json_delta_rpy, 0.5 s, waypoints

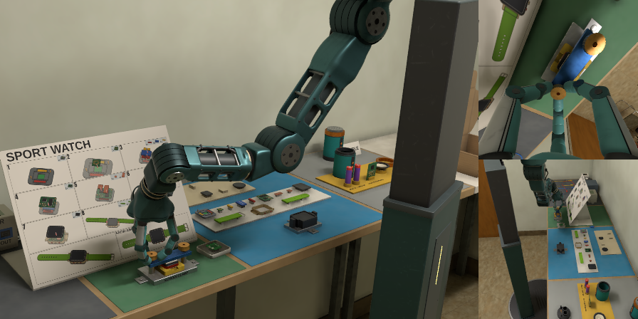R 335 406 57, -1 0 -100, -97 26 1, 21, tips 0 -19 151, 17 10 152, -15 9 151. Base. Camera -474 1323 694, 51 -80 -32, -83 -56 5

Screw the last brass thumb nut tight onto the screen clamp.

{"arm": {"position": {"x": 0.5, "y": 0.1, "z": 1.0}, "rotation": {"roll": -0.3, "pitch": -0.5, "yaw": -30.6}, "grip": 0.16, "thumb": {"thumb_x": 0.0, "thumb_y": -1.3, "thumb_z": 0.1}, "index": {"index_x": 1.1, "index_y": 0.0, "index_z": 0.0}, "middle": {"middle_x": -1.1, "middle_y": 0.1, "middle_z": 0.0}}}
